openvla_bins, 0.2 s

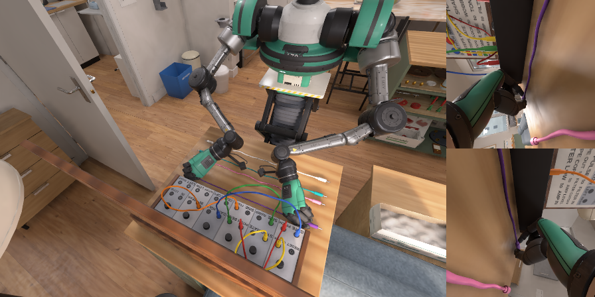R -129 94 777, -65 24 72, -47 63 -63, 6, tips 13 32 124, 15 63 125, 7 43 74, -10 40 66, -22 39 60. L 255 225 614, 69 70 16, 48 -61 63, 1, tips 13 -34 123, 16 -57 125, 6 -43 70, -10 -41 62, -22 -40 56. Base. Camera 635, -8 -67 -73

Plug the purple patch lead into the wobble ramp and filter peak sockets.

128 128 128 128 128 128 2 127 131 128 128 126 128 128 128 128 128 128 128 128 128 128 128 128 128 128 128 128 0 128 122 126 129 134 126 128 128 126 128 128 126 129 128 127 128 128 128
